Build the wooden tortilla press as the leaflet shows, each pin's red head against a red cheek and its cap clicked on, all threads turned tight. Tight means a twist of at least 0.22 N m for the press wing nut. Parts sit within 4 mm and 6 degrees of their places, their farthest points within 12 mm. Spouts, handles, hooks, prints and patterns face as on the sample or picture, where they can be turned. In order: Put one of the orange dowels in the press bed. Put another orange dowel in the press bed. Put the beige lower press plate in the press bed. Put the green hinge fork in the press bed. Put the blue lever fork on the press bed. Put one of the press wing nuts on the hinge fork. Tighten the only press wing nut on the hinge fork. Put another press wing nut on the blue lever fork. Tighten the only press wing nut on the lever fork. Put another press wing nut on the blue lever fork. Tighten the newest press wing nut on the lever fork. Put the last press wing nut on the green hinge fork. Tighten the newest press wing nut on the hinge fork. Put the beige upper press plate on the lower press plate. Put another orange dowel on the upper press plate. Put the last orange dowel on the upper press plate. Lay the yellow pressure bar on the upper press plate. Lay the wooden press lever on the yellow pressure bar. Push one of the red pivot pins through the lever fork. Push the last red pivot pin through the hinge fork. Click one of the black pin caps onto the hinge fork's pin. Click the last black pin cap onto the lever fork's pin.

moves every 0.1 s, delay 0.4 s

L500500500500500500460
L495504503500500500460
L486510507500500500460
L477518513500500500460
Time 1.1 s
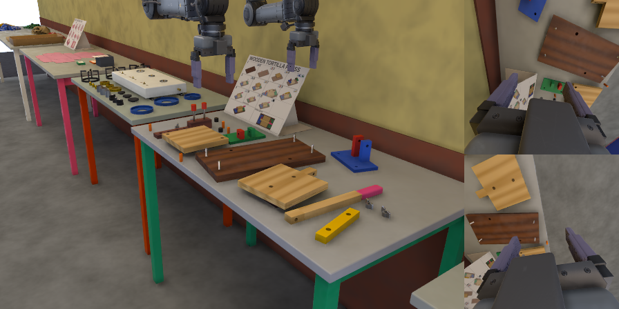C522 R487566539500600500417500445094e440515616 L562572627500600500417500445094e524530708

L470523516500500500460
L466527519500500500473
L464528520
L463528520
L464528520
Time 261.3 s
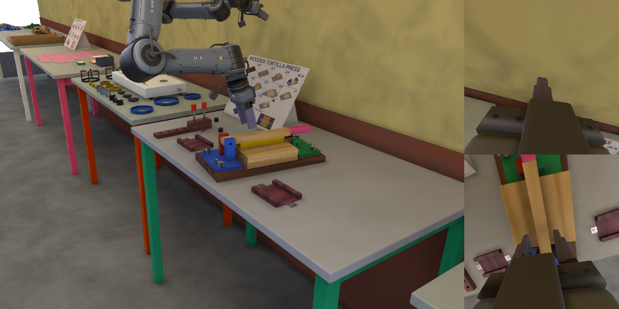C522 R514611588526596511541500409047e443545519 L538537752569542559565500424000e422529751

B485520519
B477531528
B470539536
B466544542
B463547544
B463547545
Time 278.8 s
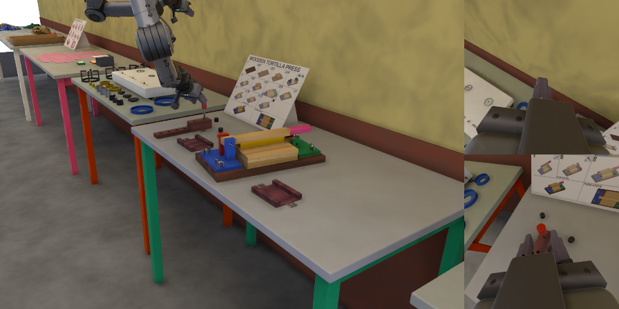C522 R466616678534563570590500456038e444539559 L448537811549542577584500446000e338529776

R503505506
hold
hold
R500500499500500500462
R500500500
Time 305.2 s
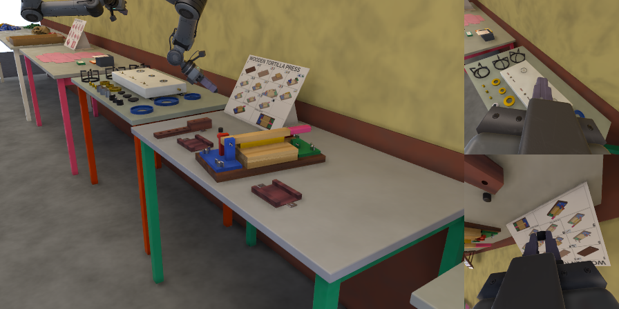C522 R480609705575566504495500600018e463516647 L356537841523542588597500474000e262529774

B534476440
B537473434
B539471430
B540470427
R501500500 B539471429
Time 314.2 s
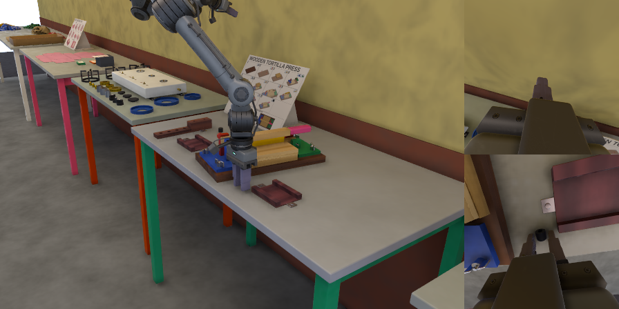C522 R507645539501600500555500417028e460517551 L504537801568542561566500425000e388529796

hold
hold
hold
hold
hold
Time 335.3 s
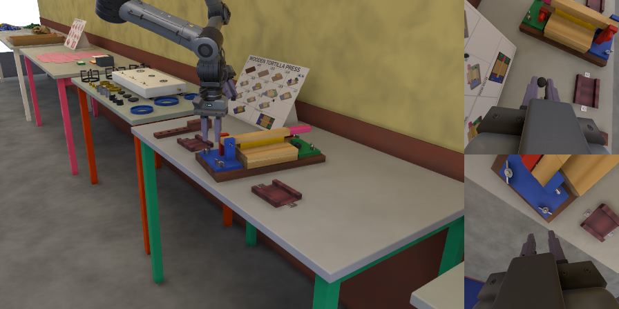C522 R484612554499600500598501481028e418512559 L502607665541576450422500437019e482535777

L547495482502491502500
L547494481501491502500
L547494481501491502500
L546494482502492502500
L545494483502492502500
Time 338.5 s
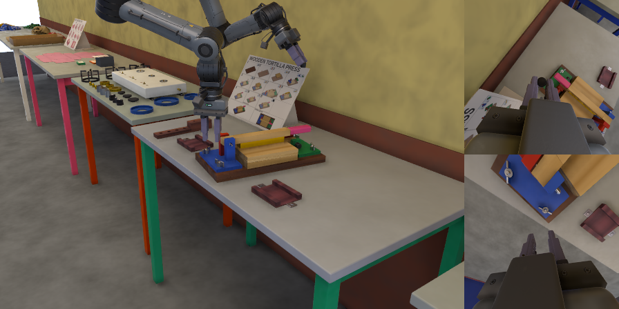C522 R484612554499600500598501481028e418512559 L564569640553578465445500417019e488554730

B504504484
B507506475
B510507468
B512509460
B514511453
B515512446
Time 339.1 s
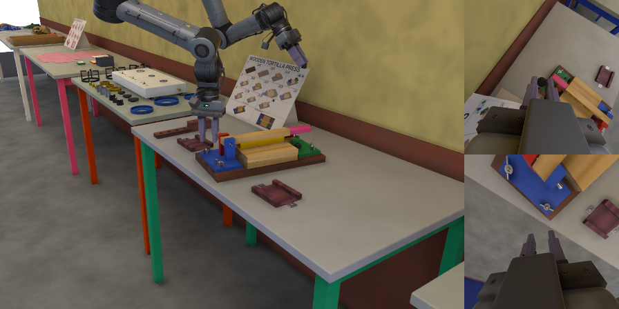C522 R481612552499600500597501477028e416512559 L565569635552578464442500419019e491554728

B517513440
B519514435
B521516431
B522516427
B522517423
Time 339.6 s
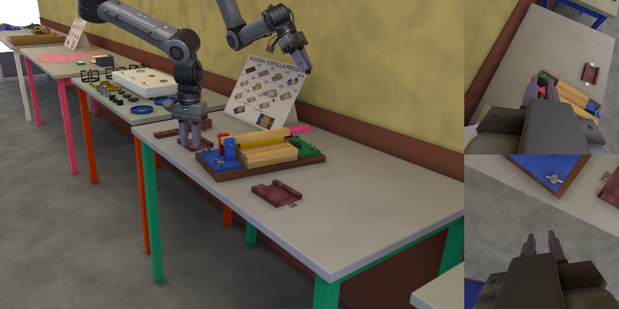C522 R466612541499600500592501460028e405512560 L564569609544578455429500430019e507554714

B523517421
B524517420
L500500500499501500500 B524517420
B523517421
L500500500500500500500 B523517422
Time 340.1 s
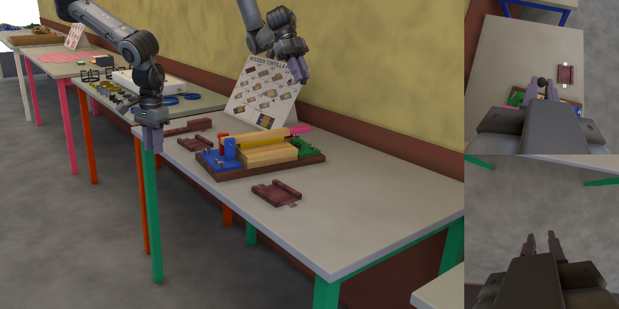C522 R440612530499600500577501436028e387512565 L552569568530578444412500453019e527554686

L500500500 B522517424
B521516427
B520515432
B519514436
B517513441
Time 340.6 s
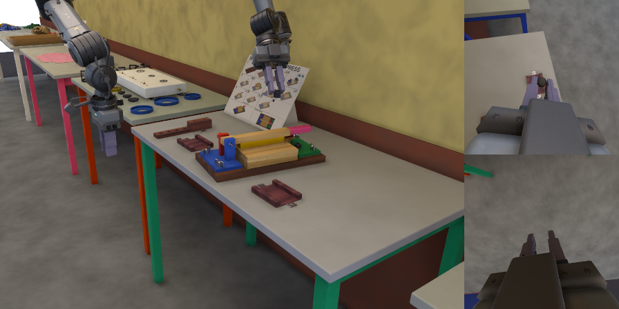C522 R409612528499600500554501416028e369512577 L527569529511577438402500483019e539554650

B515512447
B514510454
B512509462
B509507470
B506505477
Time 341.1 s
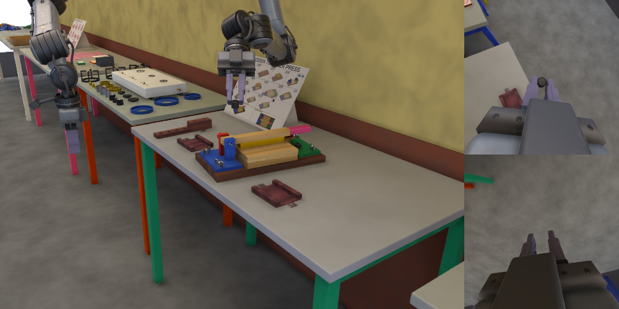C522 R384612532499600500531501405028e357512591 L499569504495577437400500508019e541554617

B504503485
B502502493
hold
hold
hold
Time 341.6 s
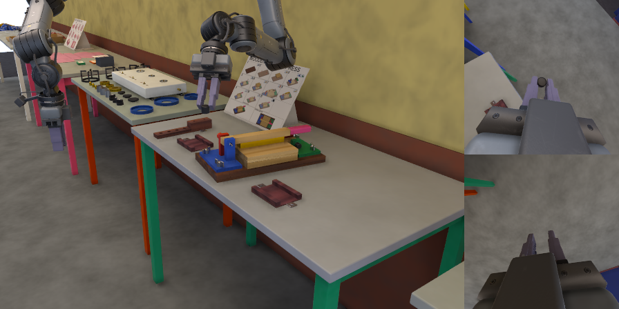C522 R372612537500600501519501402028e352512599 L483569495487577438402500520019e538554599

hold
hold
hold
B497502493
B491505478
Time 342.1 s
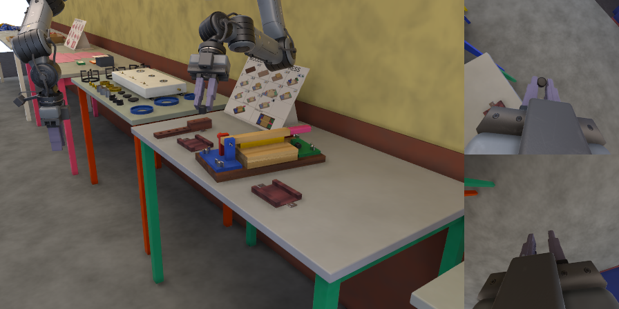C522 R372612537499600501519501402028e352512600 L482569494487577438402500521019e537554598

B484510461
B478514448
B475516440
B475517438
B476516441
B480513451
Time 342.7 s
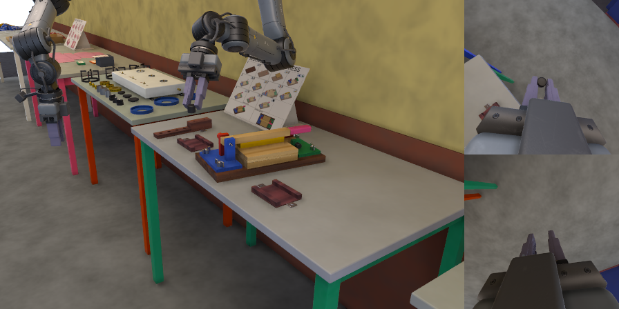C522 R367612549499600501510501401028e353512610 L473569497482577439404500529019e537554596

B486509465
B493504482
hold
hold
hold
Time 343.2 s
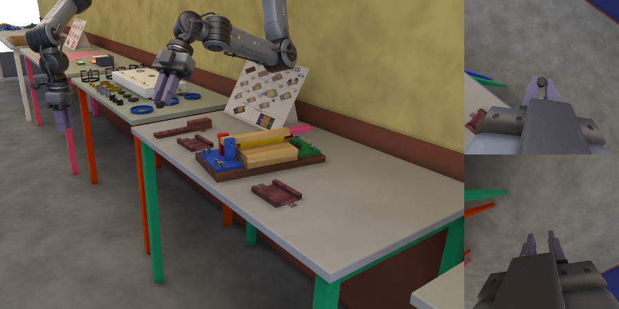C522 R361612582500600501489501401028e359512645 L453570508469577445413500549019e537554590

hold
hold
L501501501
L505505507497501502500
L511511515494502503500
L517517524492503505500e566479496
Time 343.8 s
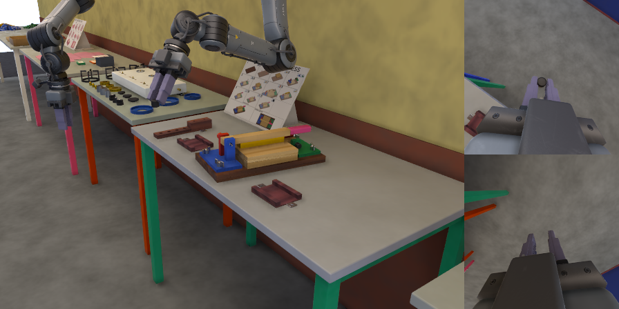C522 R360612584500600501487501401028e361512650 L451569509468577445414500550019e536554590

L520521530490503507500e568471497
L522524534489503507500e559470498
L525523533489503507500
L524522532489503507500
L522521530489502507500
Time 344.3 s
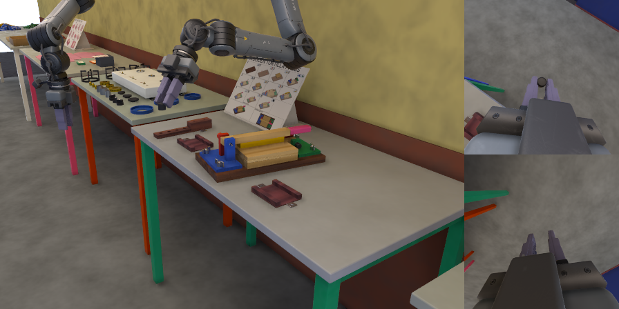C522 R360612584500600501487501401028e361512650 L455574515463571440415500552019e555549588

L517516524491501506500
L512510516494501504500
L506505507
hold
hold
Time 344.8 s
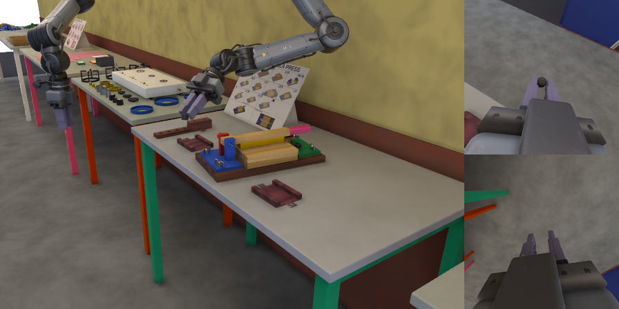C522 R360612584500600501487501401028e361512650 L468587533451552430418500558019e578538594

L499500500
hold
R500496500e500496500 L500496500e500495499
R500488500e500488500 L500488500e501487499
R500481499e500481500 L500481499e500481499
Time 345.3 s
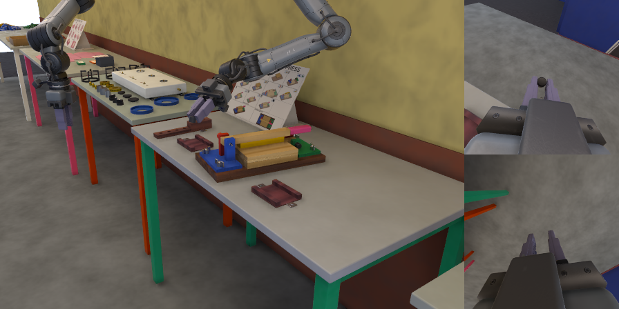C522 R360612584500600501487501401028e361512650 L471589538449547428419501558019e580537598

R500476500e499478501 L500476499e501478499
R500474500e498477501 L500474500e502478499
R500478500e499479500 L500478501e501480500
R500481500e500481500 L500481500e500481501
R500482500e501481500 L500481500e500480500
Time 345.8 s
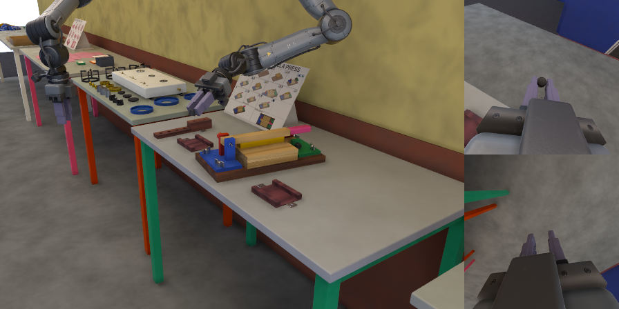C522 R360606584500600501487501401028e361507650 L471583538449547428419501558019e580533598

R500480500e500480500 L500480500e500479500
R501479500e500479500 L500479500e500479500
R500482500e501480499 L500482500e500480501
R500489500e503485498 L500489500e498484501
hold
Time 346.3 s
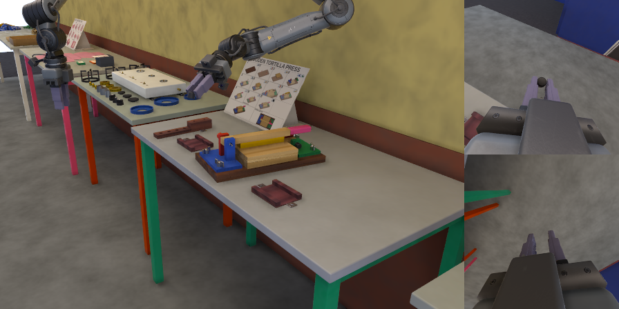C522 R360593584500600501487501401028e360495650 L471571538449547428419501558019e580521598

hold
hold
hold
hold
R500499500 L507504501503505498500
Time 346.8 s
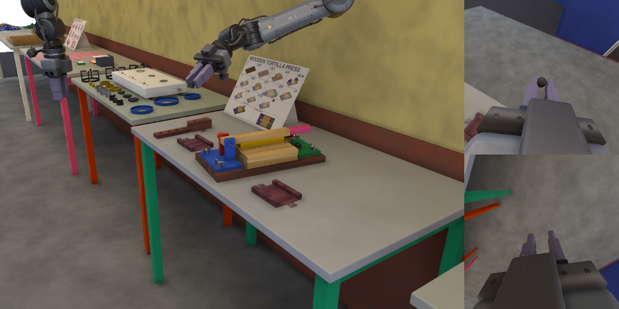C522 R360587584500600501487501401028e361487650 L471565538449547428419501558019e580512598

L515508502507509495500
L520510502509512493500
L520511503509513492500
L522512503509513490500
L523512503509513490500
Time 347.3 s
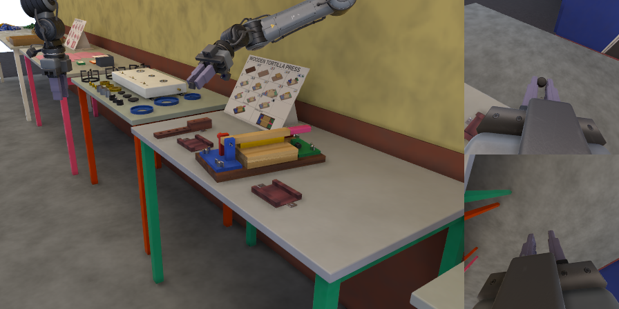C522 R360587584500600501487501401028e361487650 L473566538446550432422500562019e582510596

L523512503509513490500
L523512503508513489500
L523512503507513489500
L524512504507513489500
L524511504506513488500
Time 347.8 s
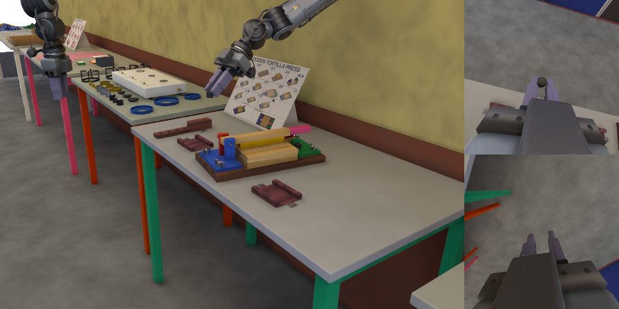C522 R360587584500600501487501401028e361487650 L486572540443569456439500579019e592489580

L524511503506513488500
L524511503505513488500
L525511502504513487500
L525511503504513487500
L525511502503513487500
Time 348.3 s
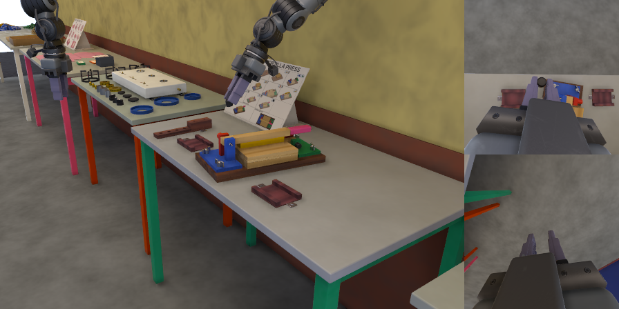C522 R360587584500600501487501401028e361487650 L499579542452585479461501592019e593475571

L525510502502513487500
L525510501502513487500
L525511501501513487500
L525510501501513487500
L526510500500513487500
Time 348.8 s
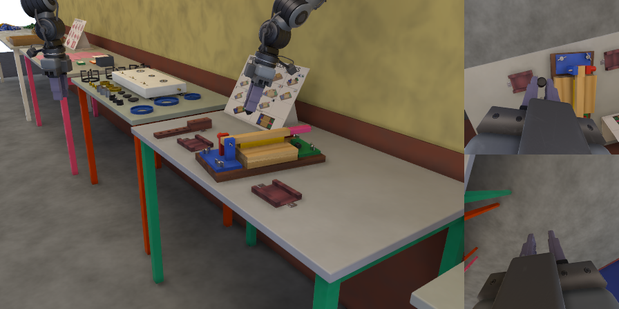C522 R360587584500600501487501401028e361487650 L513585543471596495485500599019e591474568

L526510500499513487500
L526509500498513487500
L525509500497513487500
L525509499497512487500
L525509499496512487500
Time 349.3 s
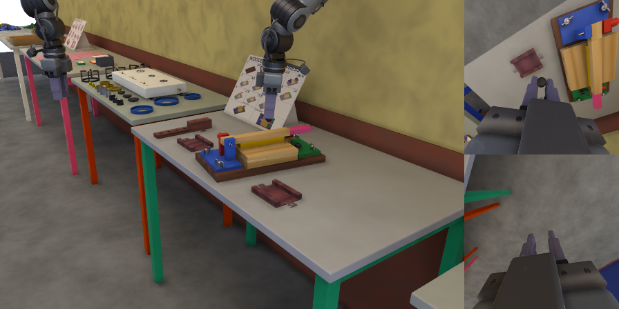C522 R360587584500600501487501401028e361487650 L527591543495600501511499599019e588479566

L525509498495513488500
L525509499495513488500
L526508498495513488500
L525508497494513489500
L525508497493513489500
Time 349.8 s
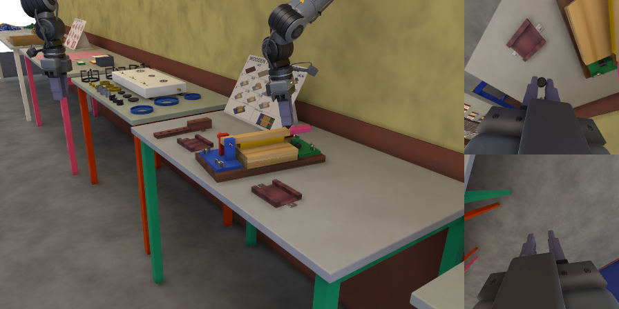C522 R360587584500600501487501401028e361487650 L542596543519598493535500594019e586483566

L524508498493513489500
L523509498492513490500
L523510497491512490500
L523512497491512491500
L522515497491513492500
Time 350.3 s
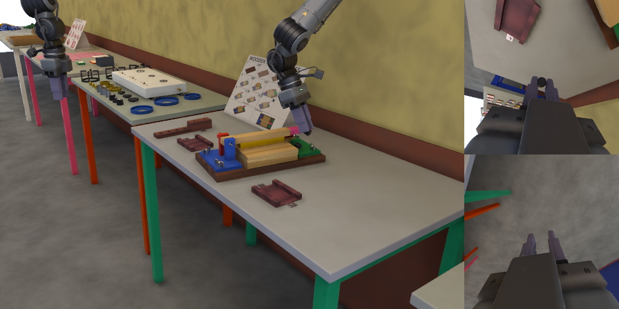C522 R360587584500600501487501401028e361487650 L556601542536590475557499582019e586484568

L522520498491513492500
L520526498491512493500
L515533497492510495500
L509539497494507496500
L503543499
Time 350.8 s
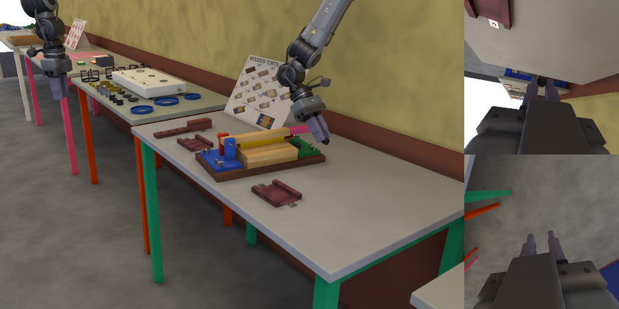C522 R360587584500600501487501401028e361487650 L569608540543576452575499566019e587485569

L499542500499501500500
L499535501
L499526501
L500514500
L500504500
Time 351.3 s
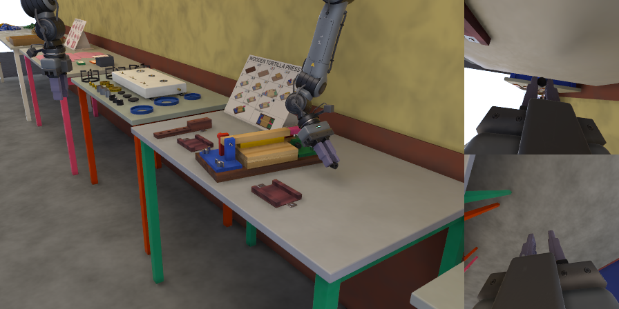C522 R360587584500600501487501401028e361487650 L575628539542567439583499556019e576502573

hold
hold
L499507500501500501500
L498514500
L498513501
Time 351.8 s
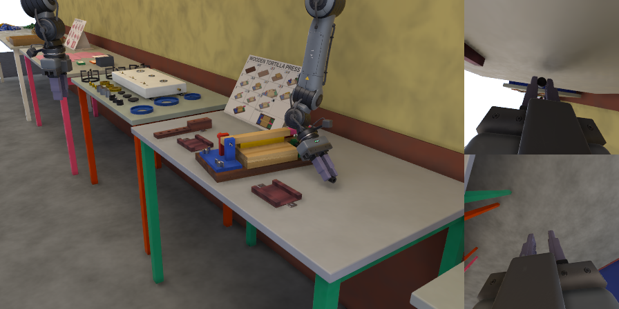C522 R360587584500600501487501401028e361487650 L575638539542567439583499556019e568512579

L499509501501500500510
L500504500
L500501499
hold
hold
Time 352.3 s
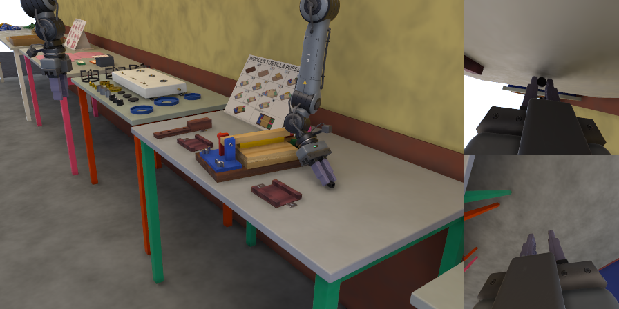C522 R360587584500600501487501401028e361487650 L574642539541568439583499555019e564516581

hold
L500500500501500501500
L500501500506500505500
L501502500512500508500
L501501499514500509500
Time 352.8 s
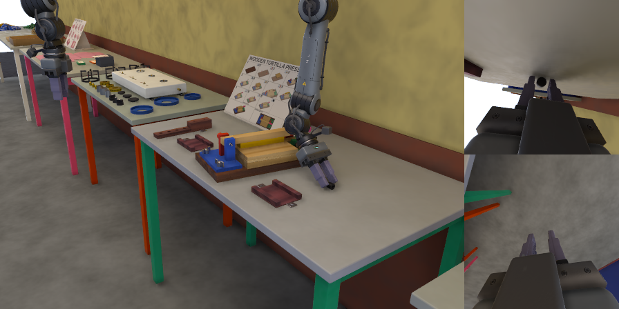C522 R360587584500600501487501401028e361487650 L574643539541568440583499556029e563517581

L499501500515500510500
L499501501515500511500
L500501500515500510500
L499501501515500510500
L498502501515500511500
